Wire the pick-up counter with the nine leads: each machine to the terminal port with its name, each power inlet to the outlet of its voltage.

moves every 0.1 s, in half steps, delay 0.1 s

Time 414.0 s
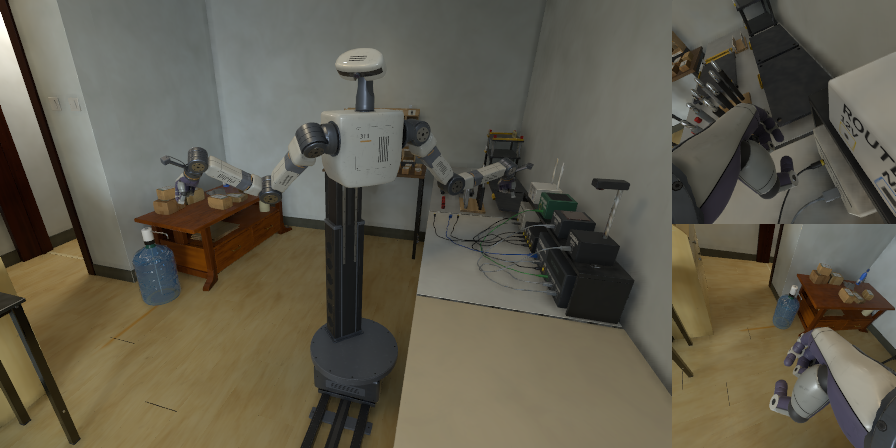C523 R346615564472594482445500583011t517528606i517566608m507543574r490540566l479539559e431612596 L733648679530595492474500403011t517472606i518434608m506457574r490460566l479460560e634615632

L456508515500466498500
L450510516500462498500
L450508516500462498500
L450514516500462498500
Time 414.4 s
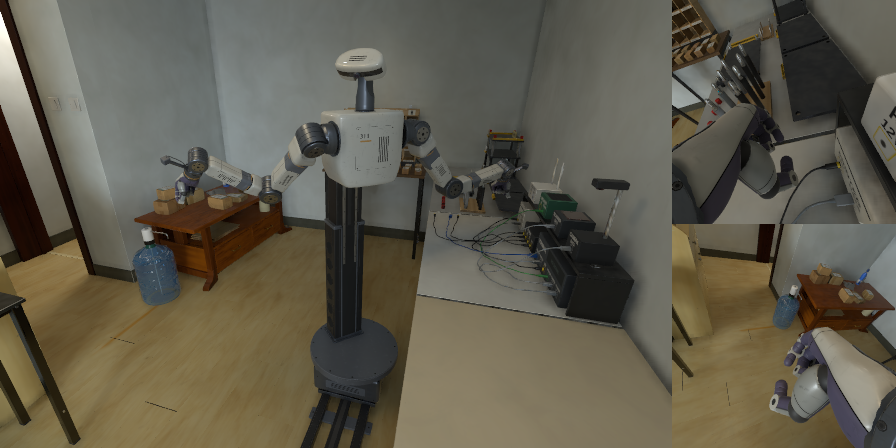C523 R346615564472594482445500583011t517528606i517566608m507543574r490540566l479539559e431612596 L723650682532595500499500400011t517472606i518434608m506457574r490460566l479460560e630620628

L450518516502462498500
L450522516502462498500
L452524516500464500500
L453526518500462500500
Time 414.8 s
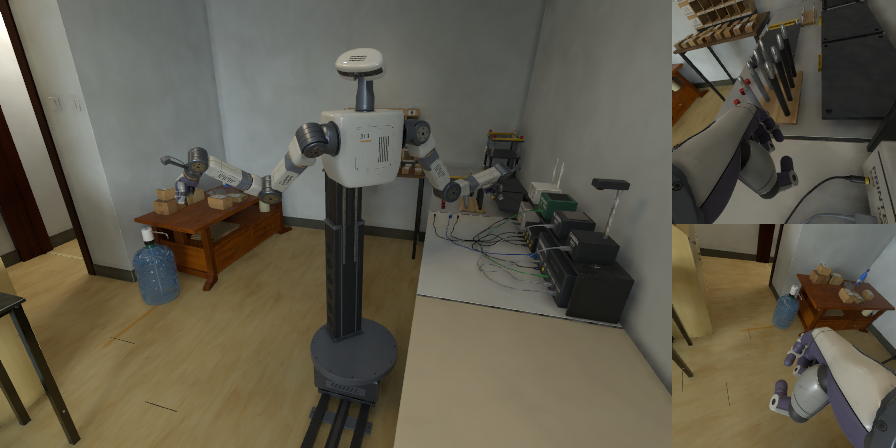C523 R346615564472594482445500583011t517528606i517566608m507543574r490540566l479539559e431612596 L713653686533594509525500403011t517472606i518434608m506457574r490460566l479460560e627623625

L451528518502462498500
L450528516502462498500
L450526516502462500500
L450524516502462500500
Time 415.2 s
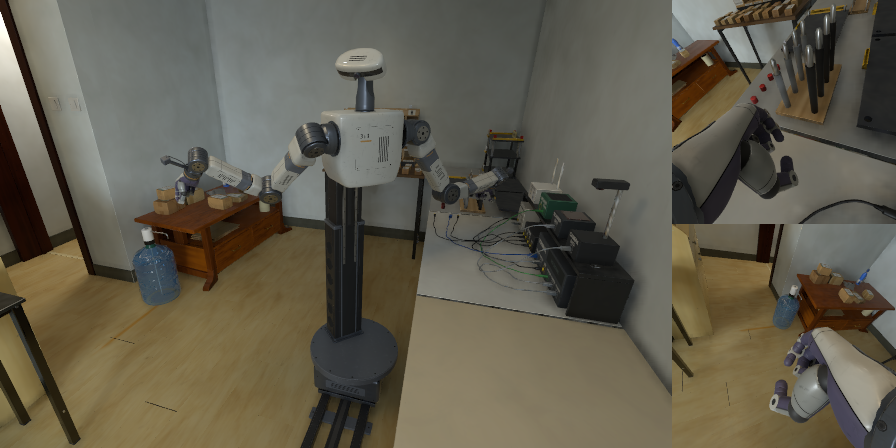C523 R346615564472594482445500583011t517528606i517566608m507543574r490540566l479539559e431612596 L704658689531593517547500412011t517472606i518434608m506457574r490460566l479460560e626624623

L452526516502462498500
L452530516500462498500
L453532518500462500500
L453536518502462500500
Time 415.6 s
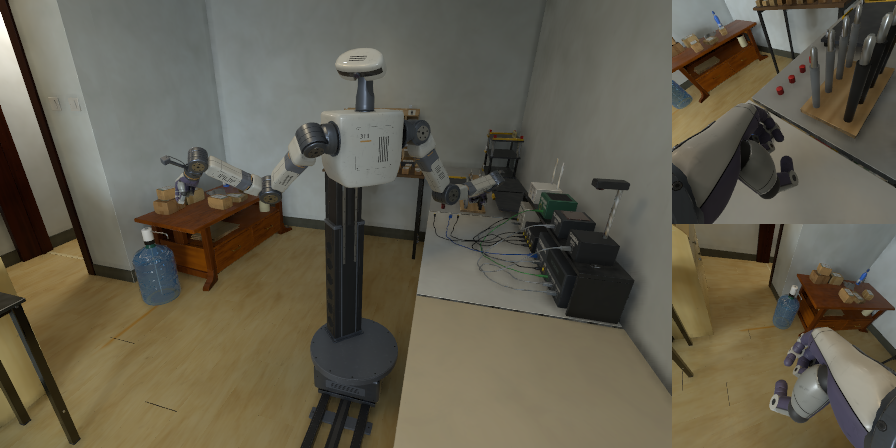C523 R346615564472594482445500583011t517528606i517566608m507543574r490540566l479539559e431612596 L694664693527593525569500428011t517472606i518434608m506457574r490460566l479460560e626625621

L453540518504462499500
L452542516502462500500
L455540517502464500500
L464532514502470500500
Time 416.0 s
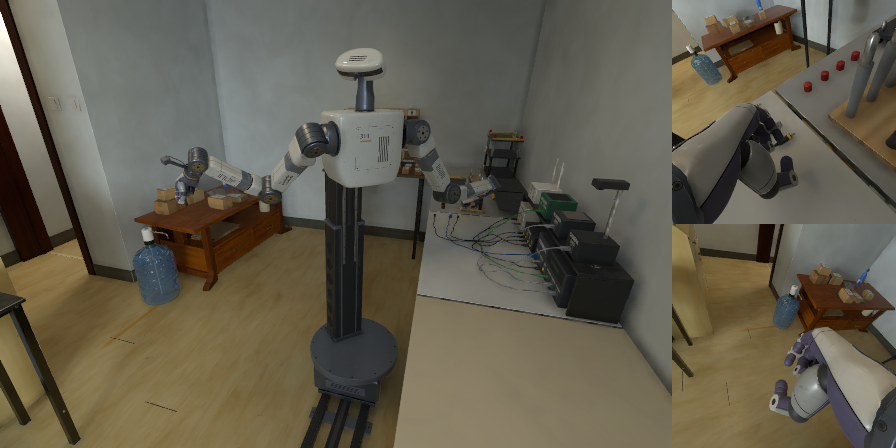C523 R346615564472594482445500583011t517528606i517566608m507543574r490540566l479539559e431612596 L683673697519592534588500452011t517472606i518434608m506457574r490460566l479460560e627623623

L473522510502480500500
L487512505500490500500
hold
hold
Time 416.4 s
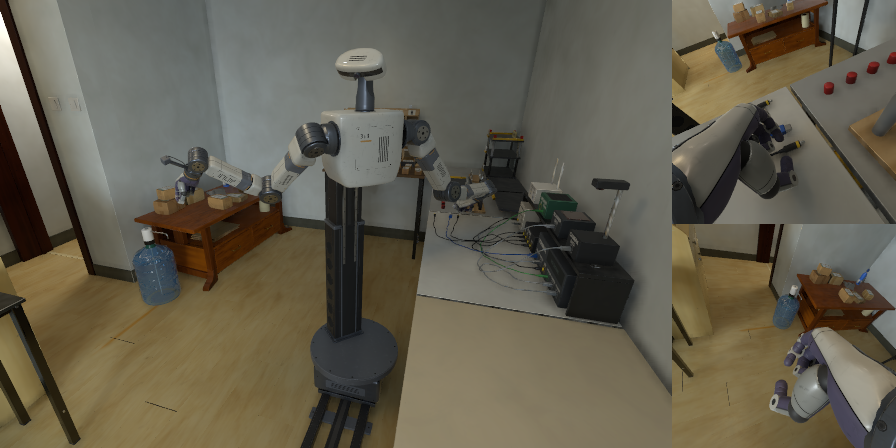C523 R346615564472594482445500583011t517528606i517566608m507543574r490540566l479539559e431612596 L678677699514592537593500463011t517472606i518434608m506457574r490460566l479460560e628623624

hold
L502504512
L502510528500498500500
L503518546
L503524556500498500500
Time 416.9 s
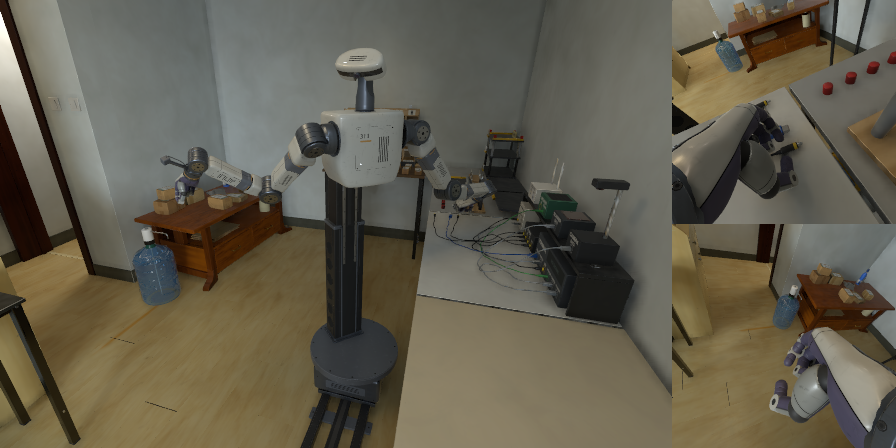C523 R346615563472594482445500583011t517528606i517566608m507543574r490540566l479539559e431612596 L678678702514592537593500463011t517472606i518434608m506457574r490460566l479460560e629621627

L506524558500498498500
L505522556498498498500
L504520540
L500516520500498500500
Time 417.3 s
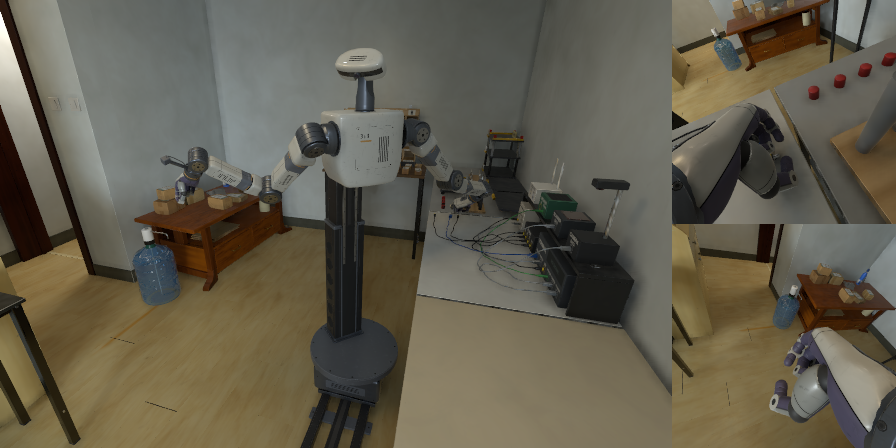C523 R346615564472594482445500583011t517528606i517566608m507543574r490540566l479539559e431612596 L679683713514592537594500465011t517472606i518434608m506457574r490460566l479460560e634611639

Le524450528
hold
hold
hold
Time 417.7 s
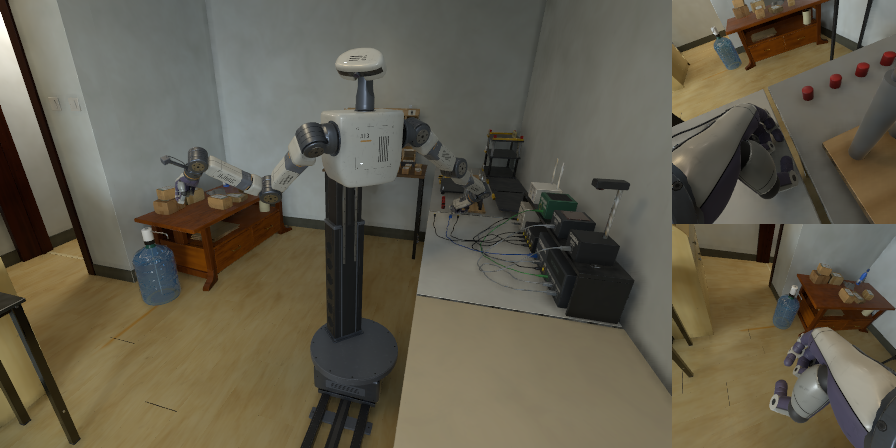C523 R346615564472594482445500583011t517528606i517566608m507543574r490540566l479539559e431612596 L679685716514592537594500466011t517472606i518434608m506457574r490460566l479460560e639600646

L500502500
hold
hold
hold
L499502496t500498500i500502500e489526488
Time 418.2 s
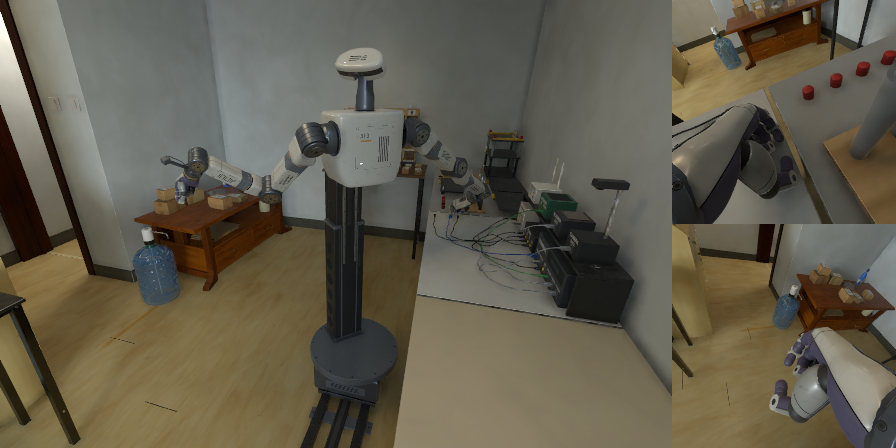C523 R346615564472594482445500583011t517528606i517566608m507543574r490540566l479539559e431612596 L679685716514592537594499466011t517472606i518434608m506457574r490460566l479460560e639600646

L496506489t501493498i501507497m500500498r500499498l500500498e478548474
L489510478t500496499i500504499m500499500r500499500l500501500
L488510474500502502500t500501501i500499501m500500501r500500501
L488508472l500500501
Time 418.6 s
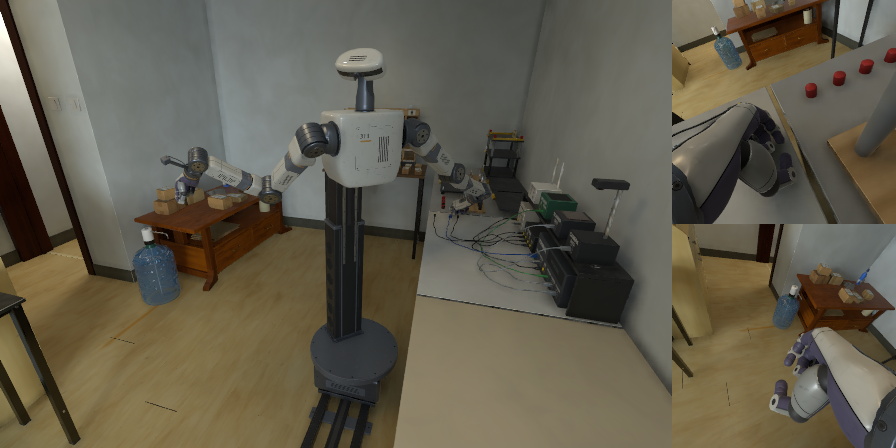C523 R346615564472594482445500583011t517528606i517566608m507543574r490540566l479539559e431612596 L678686714514592536594499466004t518467605i518439606m506457573r490459565l479461559e636608642

L490504471m500500501
L488502470
L490502469
L490502473
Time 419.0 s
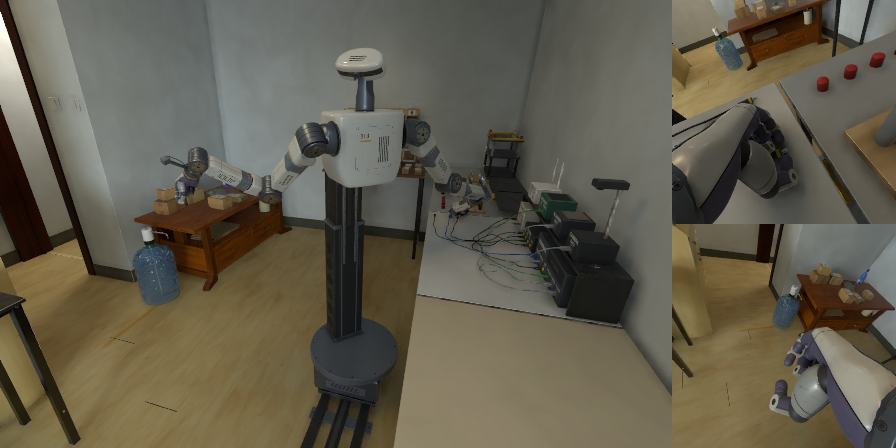C523 R346615564472594482445500583011t517528606i517566608m507543574r490540566l479539559e431612596 L676687708513592536594500465009t517471607i518436608m506457574r490460566l479461560e631617634

L491504477
hold
L499506496
L500508500
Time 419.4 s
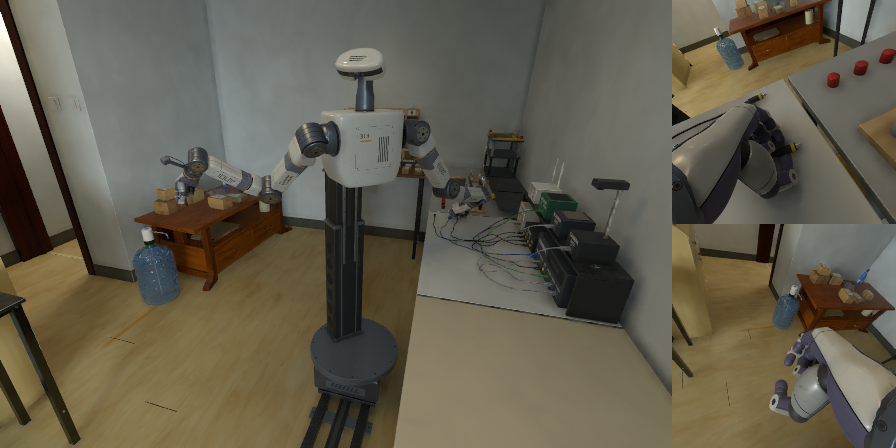C523 R346615564472594482445500583011t517528606i517566608m507543574r490540566l479539559e431612596 L674687703513592537594501465009t517471607i518436608m506457574r490460566l479461560e628621629

hold
hold
L500510500i499500499
L500512500t500495500i500505500
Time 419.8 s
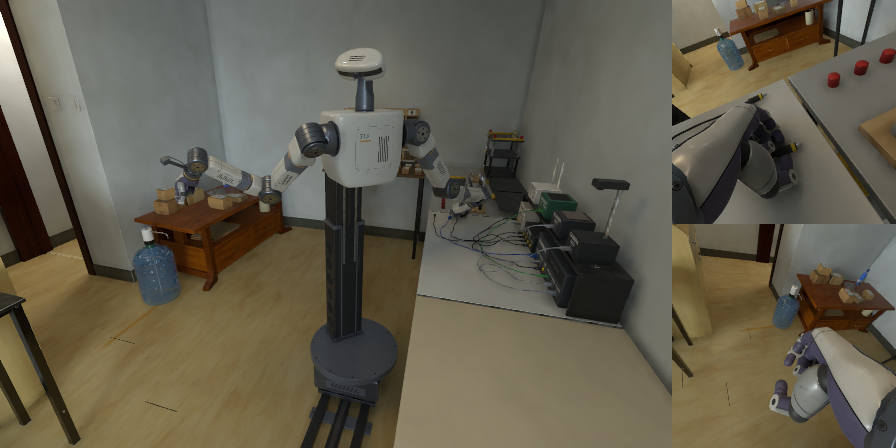C523 R346615563472594482445500583011t517528606i517566608m507543574r490540566l479539559e431612596 L674687703513592537594501465009t517471607i518436608m506457574r490460566l479461560e628621630

hold
hold
Lt500498500i501505500
Li501505500
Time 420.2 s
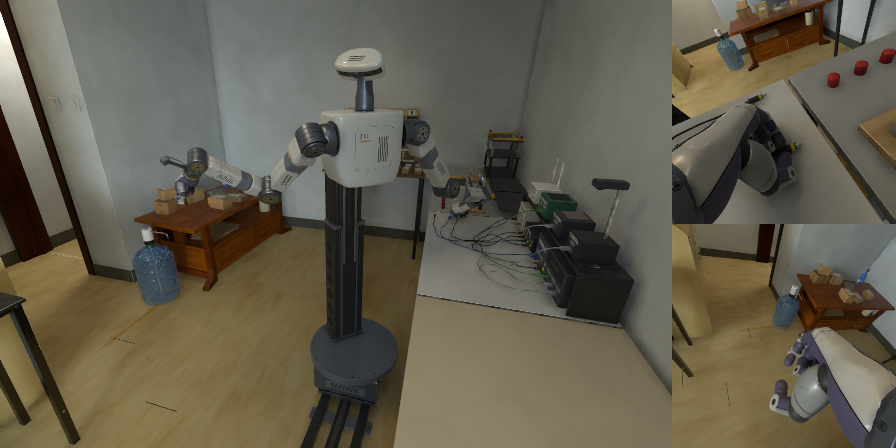C523 R346615563472594482445500583011t517528606i517566608m507543574r490540566l479539559e431612596 L674687703513592537594501465003t517466607i518440608m506457574r490460566l479461560e628620630

Lt500498500i501506500
Lt500502499i500501499
Lt501489493i502512492m500500498r500500498l500500499
Lt504476483i505521482m500500497r500500497l501500497
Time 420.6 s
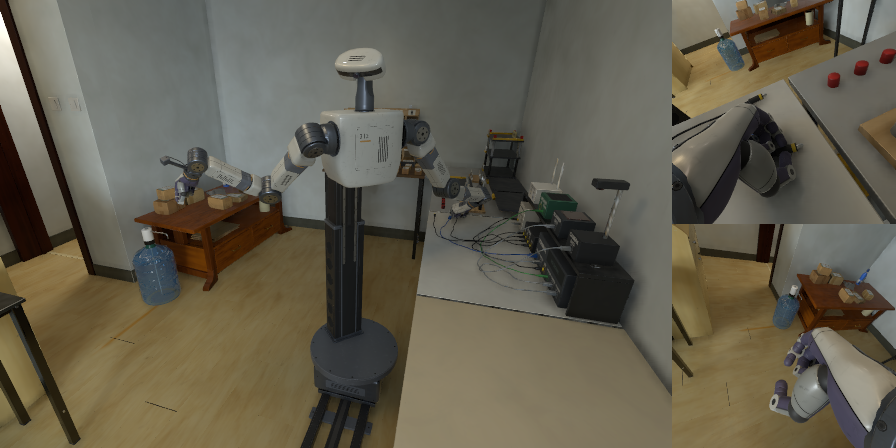C523 R346615563472594482445500583011t517528606i517566608m507543574r490540566l479539559e431612596 L674687703513592537594501465001t517466607i519444609m506457574r490460566l479461560e628620630

Lt505469476i506527475
Li506527474m501500497r500500497l501499497
L500510500t504469475i507529474m501500497r500500497
L502504500i508530473m501500497r500500497l500500498
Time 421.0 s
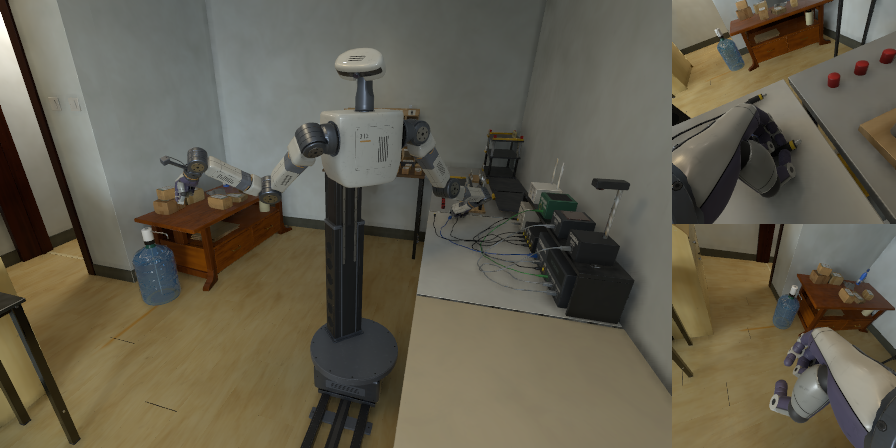C523 R346615563472594482445500583011t517528606i517566608m507543574r490540566l479539559e431612596 L674687703513592537594501465000t518463606i519443608m506456571r490460563l479460556e628620630

L502494500m500500497r500500497l500500498
L500482500
L500470500t505474478i508530474m500500497r500499497l500499498
L500464500t504477482i507528478m500500497l500499498
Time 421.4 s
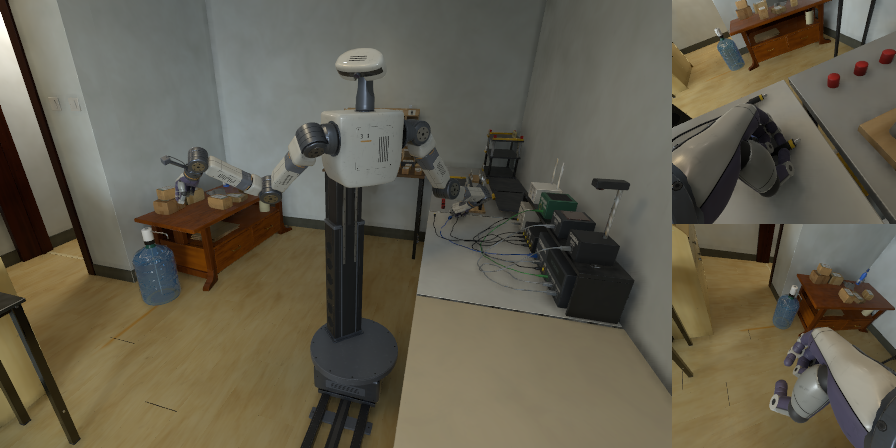C523 R346615564472594482445500583011t517528606i517566608m507543574r490540566l479539559e431612596 L674686703513592536594501465000t518461606i518442608m506456568r491460560l479460554e628621629

L498476500t503481485i506525481m500500497r500499497l500499498
Lt502483488i505523484m500500497l500499498
Lm500500497r499499498
L502500502t502486491i504518488m500499498l500499499
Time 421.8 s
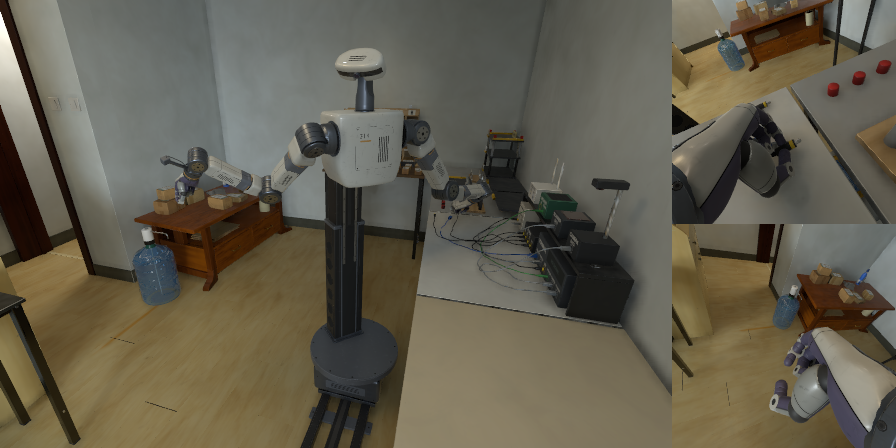C523 R346615564472594482445500583011t517528606i517566608m507543574r490540566l479539559e431612596 L674681703513592536594500465000t518463606i518443608m506456564r491459557l478459551e627622627

Li503517489r499498499
L502494498500504500500
L504486491498510500500t501485491
L509474482496520501500
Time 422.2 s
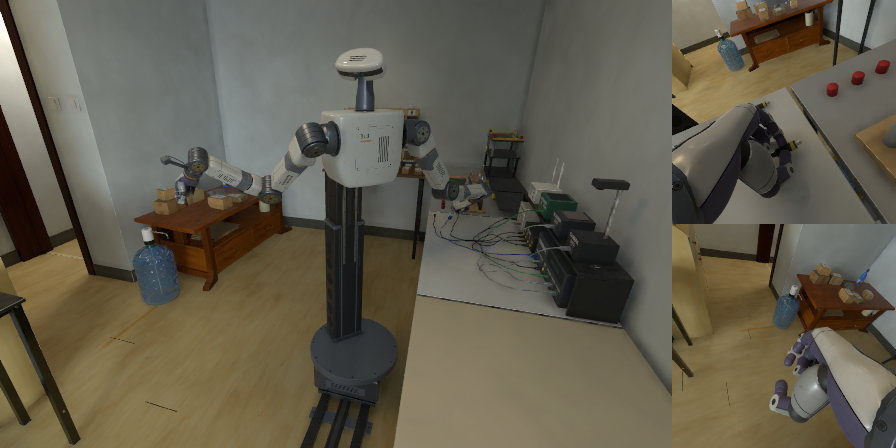C523 R346615564472594482445500583011t517528606i517566608m507543574r490540566l479539559e431612596 L674680703514592536593500464000t518464606i519444609m506455562r490457555l478458550e626623627

L515462472496530501500
L518454468496538503500
L518450468496540503500
L519452472496540503500
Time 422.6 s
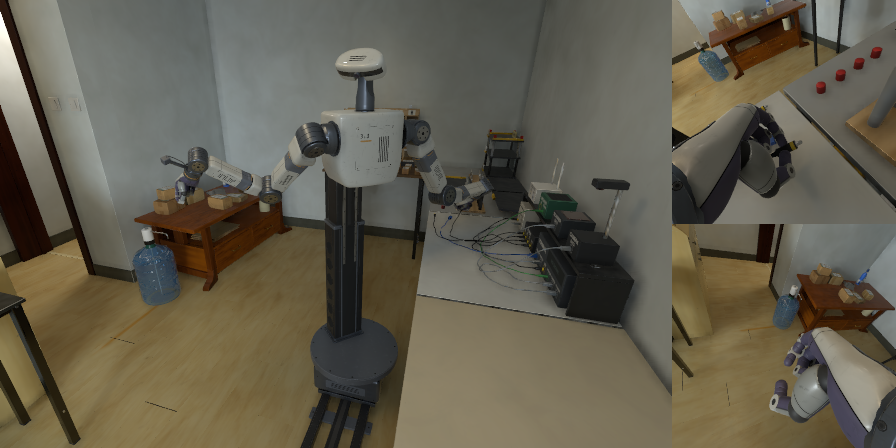C523 R346615564472594482445500583011t517528606i517566608m507543574r490540566l479539559e431612596 L678672697520593530583500444000t518464606i519444609m506455562r490457555l478458550e620628621

L521458475496538503500
L522460479496540503500
L523462483496540503500
L523462483497540505500
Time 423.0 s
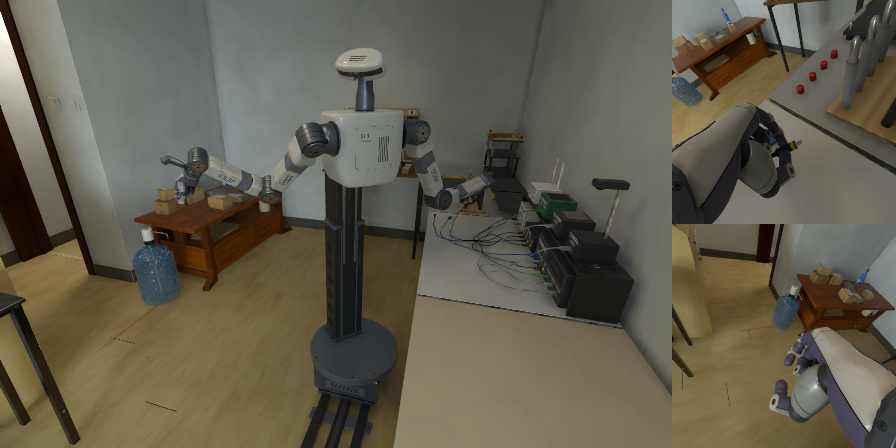C523 R346615564472594482445500583011t517528606i517566608m507543574r490540566l479539559e431612596 L682663692525595521564500423000t518464606i519444609m506455562r490457555l478458550e615631619

L525462483499540504500
L525464483499540504500
L525464483497540505500
L525464483497540505500
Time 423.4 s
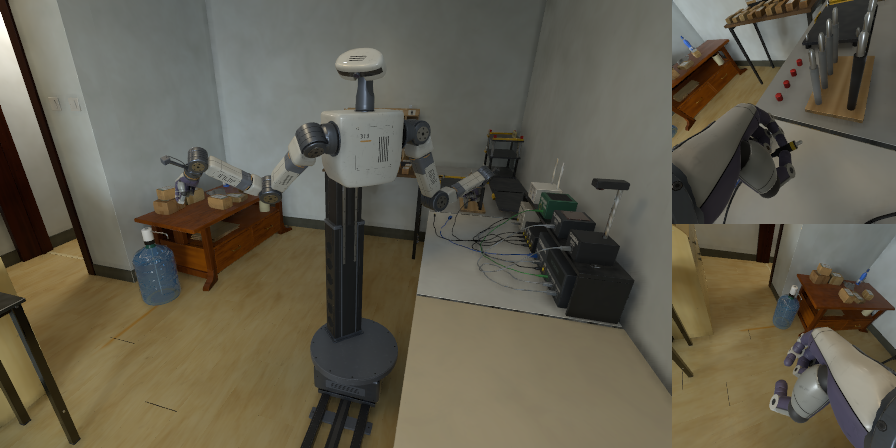C523 R346615564472594482445500583011t517528606i517566608m507543574r490540566l479539559e431612596 L687656688527596512540501408000t518464606i519444609m506455562r490457555l478458550e613631621

L525462483499540504500
L525464483499538504500
L529464482499538504500
L545468481499538504500
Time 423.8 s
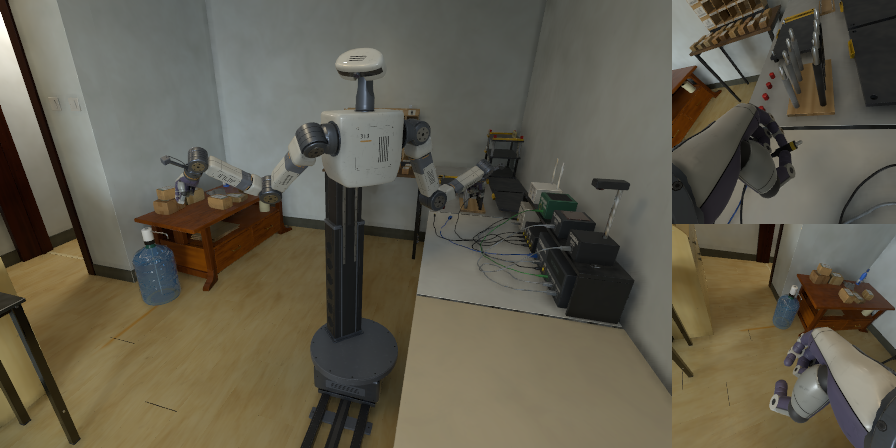C523 R346615564472594482445500583011t517528606i517566608m507543574r490540566l479539559e431612596 L692649685526597505516500401000t518464606i519444609m506455562r490457555l478458550e612631624

L567472480499534504500
L589478478498530502500e550468524
L603482475500528502500
L609484474501528504500t502482489i503519485
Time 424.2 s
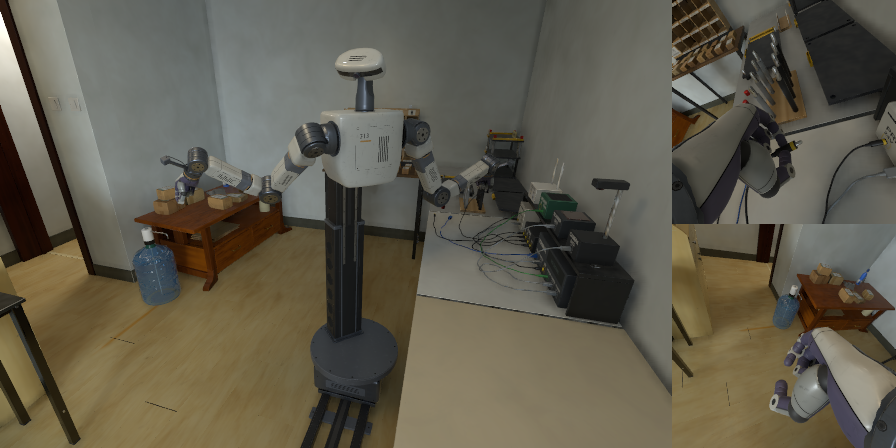C523 R346615564472594482445500583011t517528606i517566608m507543574r490540566l479539559e431612596 L704643680523597498491500400000t518464606i519444609m506455562r490457555l478458550e618627628

L609484474500528502500t503479486i504522482
L601488475500522502500t503476483i505524479
L589498478500514500500t504473480i506526476
L572504481500508500500t505471477i507528473
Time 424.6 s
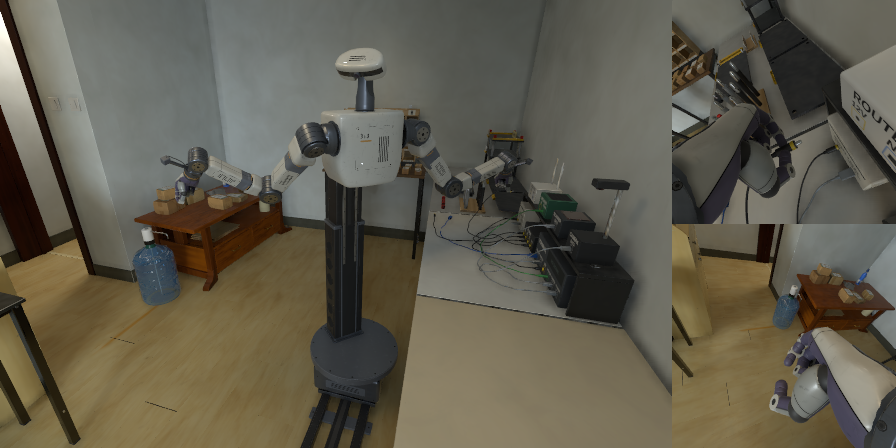C523 R346615564472594482445500583011t517528606i517566608m507543574r490540566l479539559e431612596 L726640675519598494473500404000t518464606i519444609m506455562r490457555l478458550e633617631

L556508482t505470475i508529471
L540504488
L525502493t504472477
L514500497t504474480i508529472
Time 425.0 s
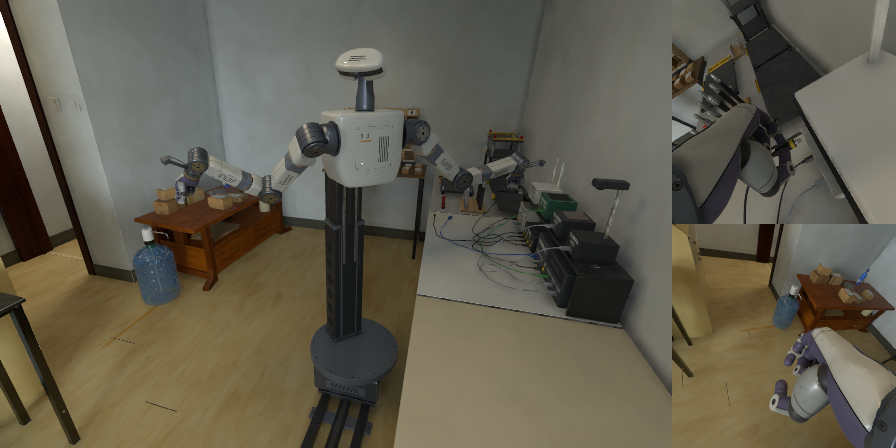C523 R346615564472594482445500583011t517528606i517566608m507543574r490540566l479539559e431612596 L738641671519598494469500405000t519461605i518443608m506455562r490457555l478458550e642608630

Lt503478485i507528477m500499499r500499499
Lt502482488i506525480m500499498r500499498l500499498
Lt501485491i505522484
Lt500489494i504518488r500499499l500500499
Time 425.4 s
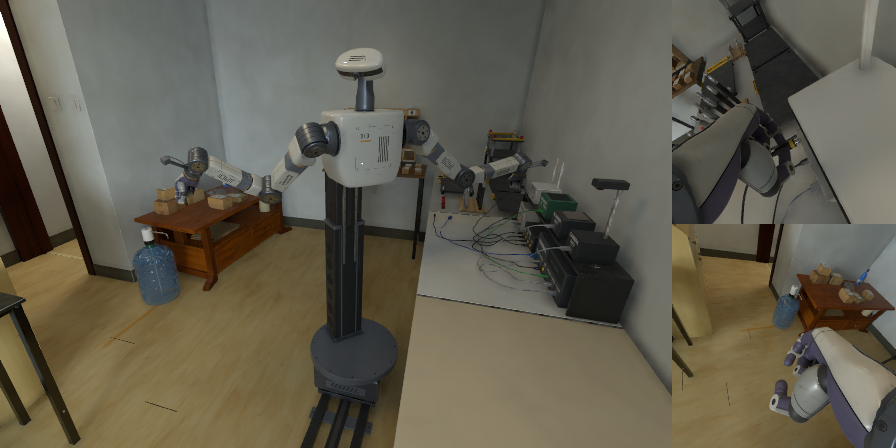C523 R346615564472594482445500583011t517528606i517566608m507543574r490540566l479539559e431612596 L740641671519598494470500405000t519462605i518443608m506454561r490456554l478457549e643607630

Lm500500501r500500501l500501501
hold
hold
hold
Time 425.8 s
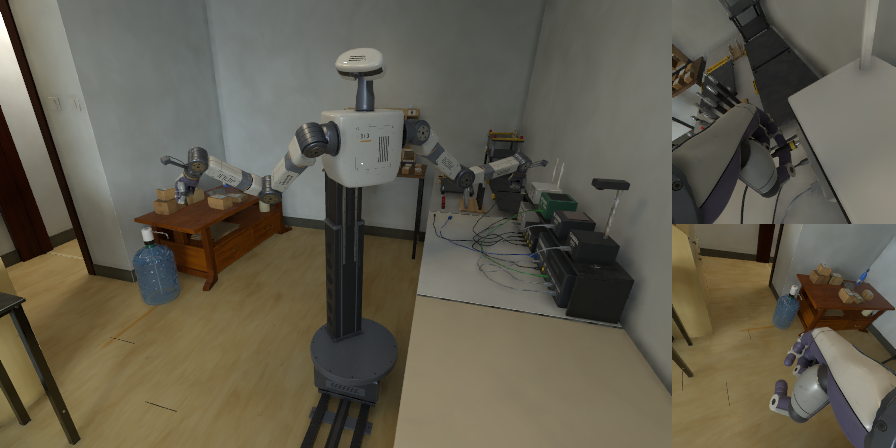C523 R346615564472594482445500583011t517528606i517566608m507543574r490540566l479539559e431612596 L740641671519598494470500405000t518464606i518444608m506454561r490456554l477458550e643607630

hold
hold
hold
Lt501486492m500501501r500500501l501500501
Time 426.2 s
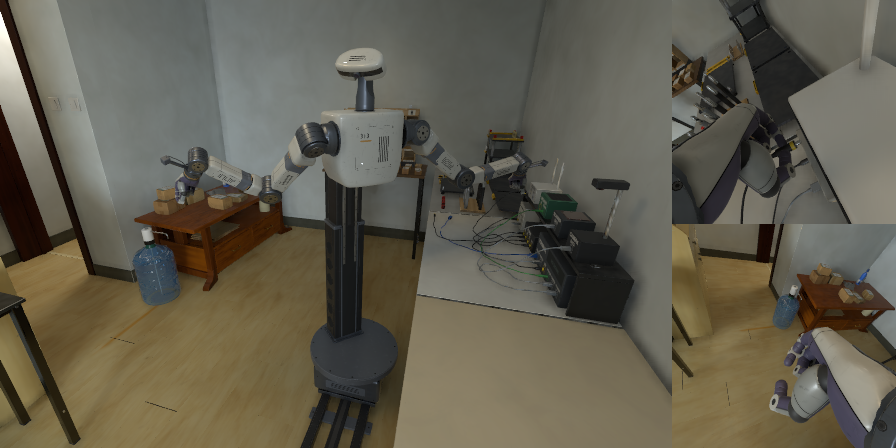C523 R346615564472594482445500583011t517528606i517566608m507543574r490540566l479539559e431612596 L740641671519598494470500405000t518464606i519444608m506454561r490457555l477458550e643607630

hold
hold
L502500498
L505500495
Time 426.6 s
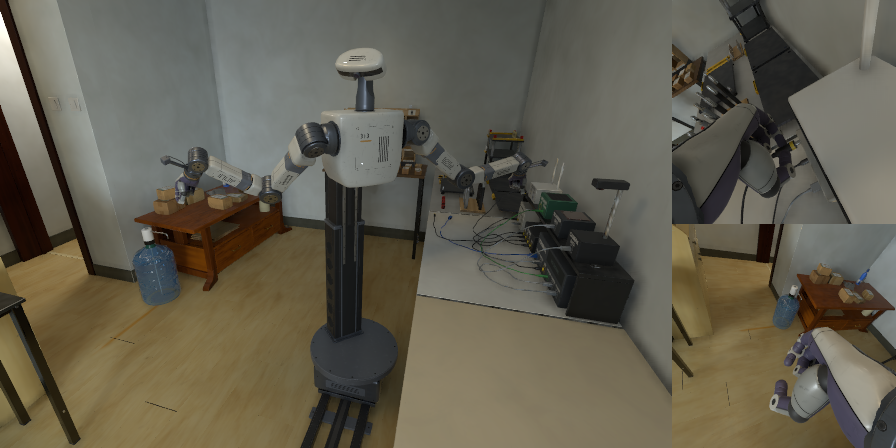C523 R346615564472594482445500583011t517528606i517566608m507543574r490540566l479539559e431612596 L740641671519598494470500405000t518464606i519444608m506455562r490457556l478458551e643607630

L507500494502500502500
L509500494
L509502496
L509500496
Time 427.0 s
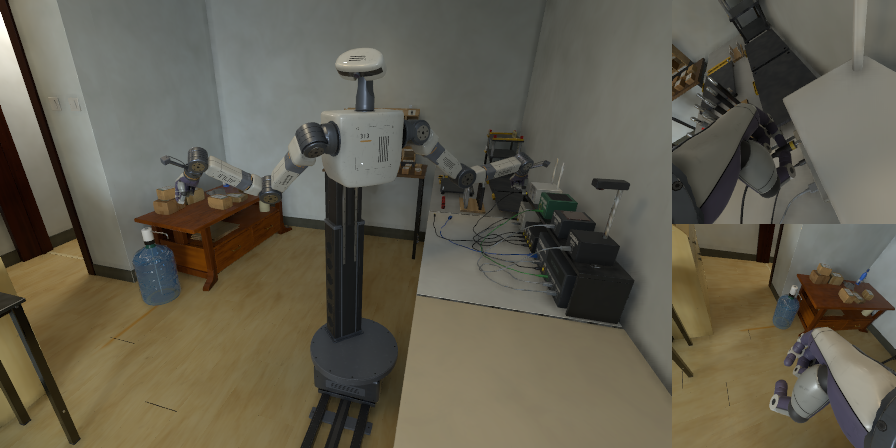C523 R346615564472594482445500583011t517528606i517566608m507543574r490540566l479539559e431612596 L742642670519598495470501405000t518464606i519444608m506455562r490457556l478458551e644605629

L509500496
L509500496
L508500498
Lt501484491i504518486
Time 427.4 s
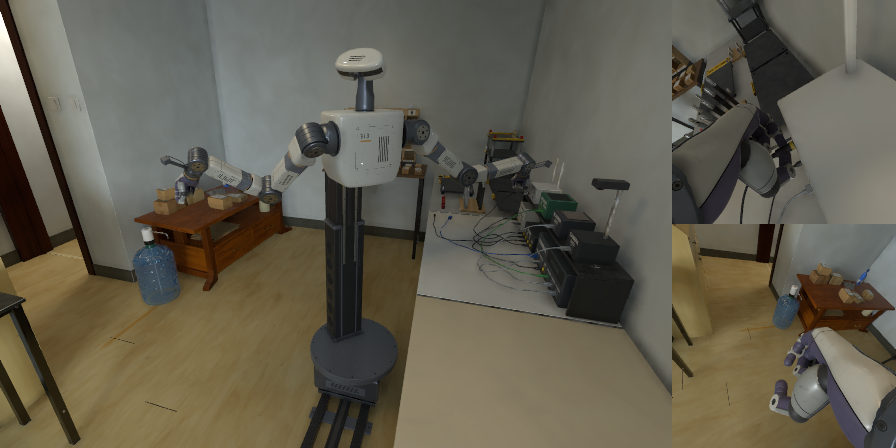C523 R346615564472594482445500583011t517528606i517566608m507543574r490540566l479539559e431612596 L743642669518598495470500405000t518464606i519444608m506455562r490457556l478458551e645604629

Lt502481489i505521483
L502500500t503478486i506523480
Lt503475483i506525477
Lt504471478i507528472
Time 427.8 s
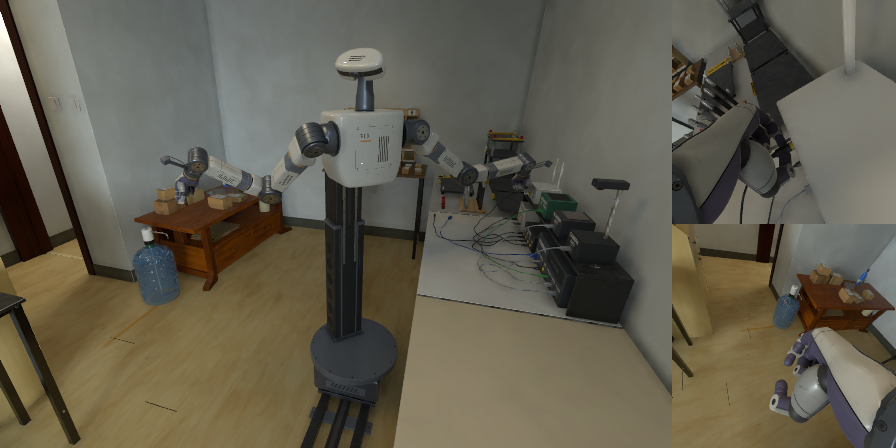C523 R346615564472594482445500583011t517528606i517566608m507543574r490540566l479539559e431612596 L743642669519598495470500405000t518464606i519444608m506455562r490457556l478458551e646604629

L506500499t505470476i508529470
L510498500
L512498498t505471477
L514498497
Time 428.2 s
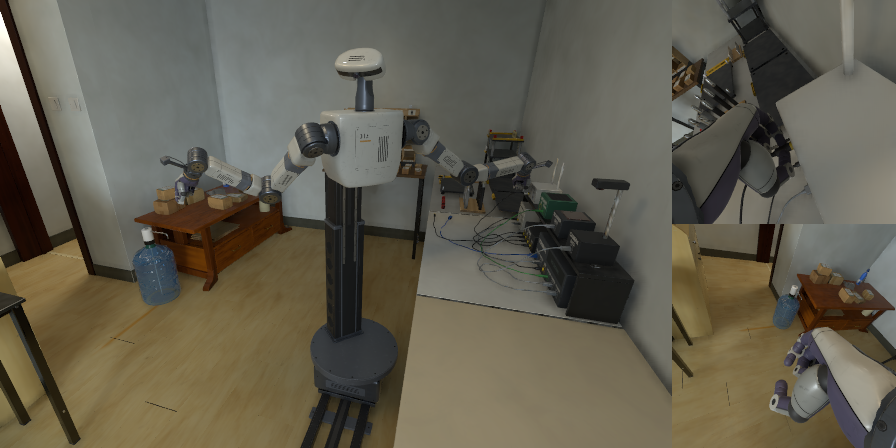C523 R345615564472594482445500583011t517528606i517566608m507543574r490540566l479539559e431612596 L744641669518598495470500405000t517463606i519443608m506455562r490457556l478458551e646603629

L517498494
hold
L514500497
L510498498
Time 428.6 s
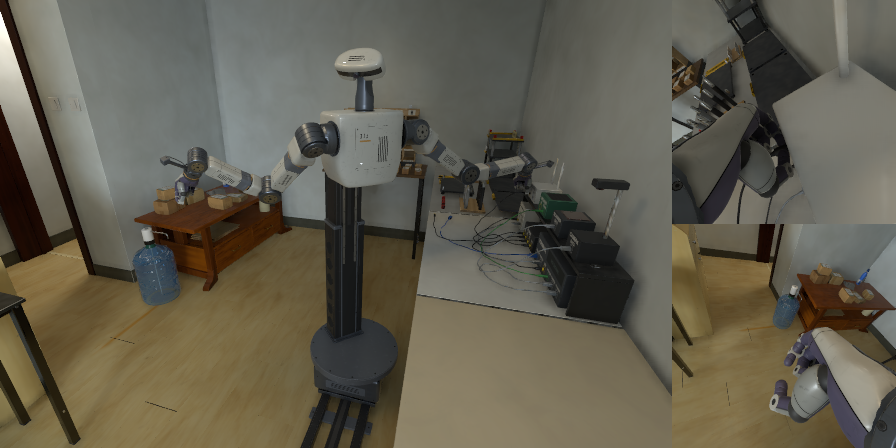C523 R345615564472594482445500583011t517528606i517566608m507543574r490540566l479539559e431612596 L745642669518598494470500405000t516462606i518443608m506455562r490457556l478458551e647602628

hold
hold
hold
L512498500
L514496499
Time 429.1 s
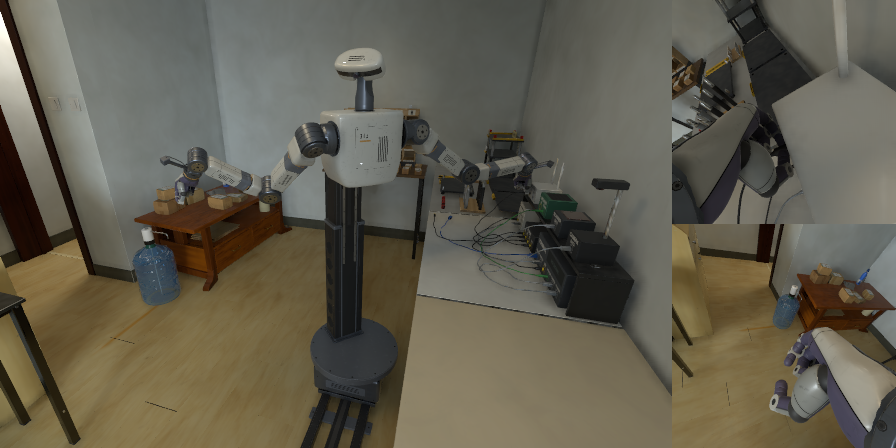C523 R345615564472594482445500583011t517528606i517566608m507543574r490540566l479539559e431612596 L745642669518598494470500405000t516462606i518443608m506455562r490457556l478458551e648601628

L516496499500502500500
L514496499
L510496500t506471475i508530472
L504498501
